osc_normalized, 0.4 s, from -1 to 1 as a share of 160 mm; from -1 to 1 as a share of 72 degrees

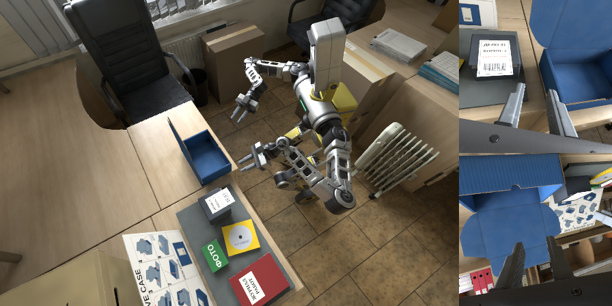R 445 -18 950, 72 61 -33, -64 76 0, 30. L 470 234 929, 82 0 -57, 0 -100 0, 30. Base. Camera 590 694 1806, -7 -52 -85, -98 20 -4

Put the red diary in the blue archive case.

[0.000, 0.000, 0.000, 0.000, 0.000, 0.000, 0.45, 0.004, -0.002, 0.001, 0.000, 0.000, 0.000, 0.45, 0.199, 0.018, 0.151]
